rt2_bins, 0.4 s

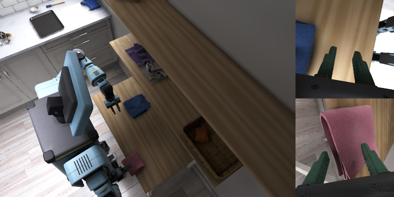R 154 -257 815, 81 8 -58, 58 5 81, 60. L 288 124 933, 0 -46 -89, -100 0 0, 31. Base. Camera 158 -553 2236, 26 43 -87, 85 -53 -1

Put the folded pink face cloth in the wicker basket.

0 133 129 125 128 127 128 89 128 128 128 128 128 128 184 128 128 128
